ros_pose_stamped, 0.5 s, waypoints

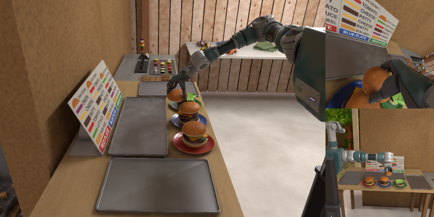R 436 -525 139, 1 -1 -100, 80 -60 1, 87, tips 15 -3 126, 21 98 126, 4 100 125, -12 97 121, -28 96 106. Base. Camera 505 677 639, 0 -90 -43, -100 -1 2
pose: {position: {x: 0.4362, y: -0.5255, z: 0.1387}, orientation: {x: 0.895, y: 0.447, z: 0.002, w: 0.005}}
gripper: {position: 0.0868}
thumb: {thumb_x: 0.0149, thumb_y: -0.0029, thumb_z: 0.1256}
index: {index_x: 0.0208, index_y: 0.0983, index_z: 0.1259}
middle: {middle_x: 0.0040, middle_y: 0.0997, middle_z: 0.1251}
ring: {ring_x: -0.0121, ring_y: 0.0966, ring_z: 0.1212}
little: {little_x: -0.0280, little_y: 0.0962, little_z: 0.1064}
base: {forward: 0.0000, left: 0.0000, turn_left: 0.000}

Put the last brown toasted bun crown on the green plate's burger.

pose: {position: {x: 0.3925, y: -0.6412, z: 0.1227}, orientation: {x: 0.894, y: 0.447, z: 0.002, w: 0.004}}
gripper: {position: 0.0851}
thumb: {thumb_x: 0.0148, thumb_y: -0.0014, thumb_z: 0.1260}
index: {index_x: 0.0209, index_y: 0.0973, index_z: 0.1262}
middle: {middle_x: 0.0039, middle_y: 0.1003, middle_z: 0.1251}
ring: {ring_x: -0.0121, ring_y: 0.0958, ring_z: 0.1213}
little: {little_x: -0.0280, little_y: 0.0964, little_z: 0.1070}
base: {forward: 0.0000, left: -0.0002, turn_left: 0.000}
